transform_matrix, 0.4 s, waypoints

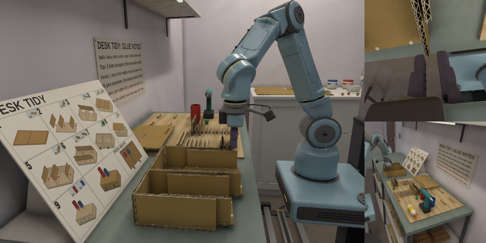R 369 278 952, 0 0 -100, 6 -100 0, 15. Base. Camera 381 976 1205, 18 -95 -26, -98 -18 -3
matrix: 0.998 0.058 0.000 0.369 0.058 -0.998 0.002 0.278 0.000 -0.002 -1.000 0.952; gripper: 0.015
base: 0.000 0.000 0.000

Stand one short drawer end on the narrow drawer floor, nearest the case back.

matrix: 0.866 0.500 0.002 0.369 0.500 -0.866 0.002 0.216 0.002 0.000 -1.000 0.965
